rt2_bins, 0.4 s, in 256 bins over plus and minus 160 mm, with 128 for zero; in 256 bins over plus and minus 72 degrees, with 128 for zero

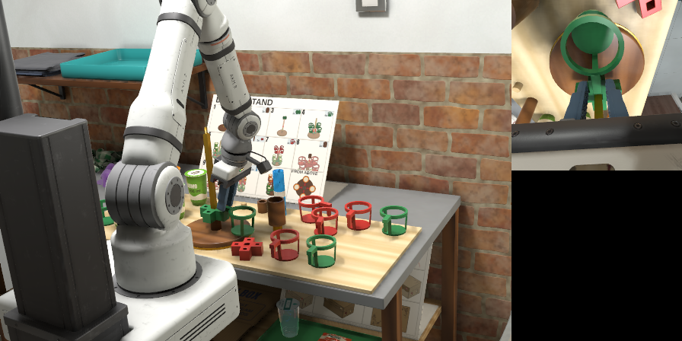R 495 162 102, -1 31 -95, -100 -4 0, 23. Camera -749 -794 714, 78 54 -32, 54 -84 -8

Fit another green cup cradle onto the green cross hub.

0 123 93 140 117 128 107 202
